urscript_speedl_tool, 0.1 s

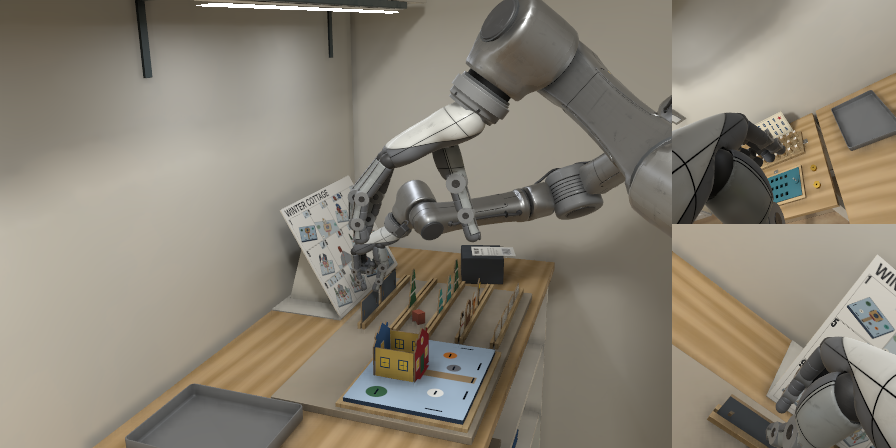R 58 564 1476, 0 100 0, -92 0 40, 4, tips 16 36 134, 17 65 136, 6 47 80, -11 44 71. L 85 216 740, 0 100 0, 99 0 -13, 104, tips 9 10 133, 25 -112 135, 6 -113 135, -11 -113 131. Base. Camera 1465, -1 27 96, 100 3 0

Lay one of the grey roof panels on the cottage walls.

speedl(in_tool([-0.002, 0.000, -0.004, 0.00, 0.00, 0.00]), a=5) # right
rq_move(244) # right
set_thumb([0.000, 0.000, 0.000]) # right
set_index([0.000, 0.000, 0.000]) # right
set_middle([0.000, 0.000, 0.000]) # right
set_ring([0.000, 0.000, 0.000]) # right
speedl(in_tool([0.000, 0.000, 0.000, 0.00, 0.00, 0.00]), a=5) # left
rq_move(0) # left
set_thumb([0.000, 0.000, 0.000]) # left
set_index([0.000, 0.000, 0.000]) # left
set_middle([0.000, 0.000, 0.000]) # left
set_ring([0.000, 0.000, 0.000]) # left
set_base([0.000, 0.000, 0.00])
